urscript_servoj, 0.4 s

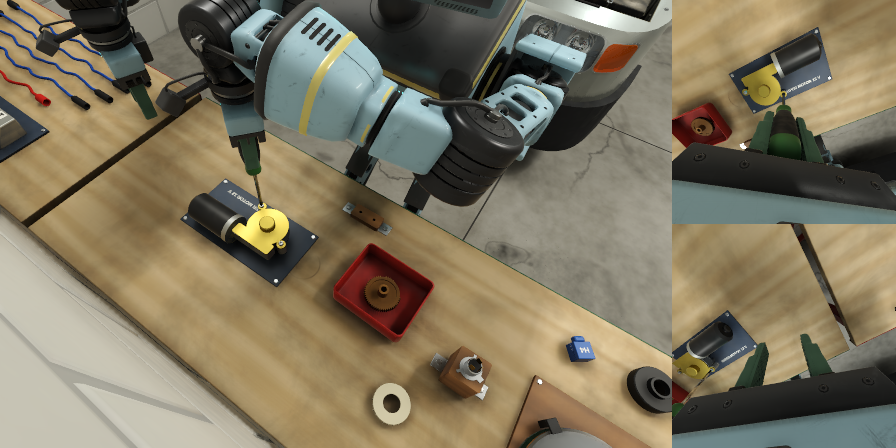R joints 151 59 -95 106 -71 104 -111, 470 -317 1024, 0 0 -100, -34 -94 0, 46. L joints 143 1 -80 79 108 -102 -135, 460 -66 1046, 1 -2 -100, -61 -79 1, 29. Torso joints 323. Base. Camera 726 272 1494, -45 -28 -85, -57 82 3
servoj([2.6290, 1.0244, -1.6559, 1.8446, -1.2315, 1.8206, -1.9444]) # right
rq_move(149) # right
servoj([2.4921, 0.0186, -1.3992, 1.3836, 1.8865, -1.7797, -2.3640]) # left
rq_move(188) # left
set_torso([0.323])
set_base([0.000, 0.000, 0.0000])

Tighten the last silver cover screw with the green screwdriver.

servoj([2.6296, 1.0239, -1.6556, 1.8431, -1.2312, 1.8213, -1.9450]) # right
servoj([2.5492, 0.0198, -1.4582, 1.3728, 1.9478, -1.7429, -1.7339]) # left
rq_move(254) # left
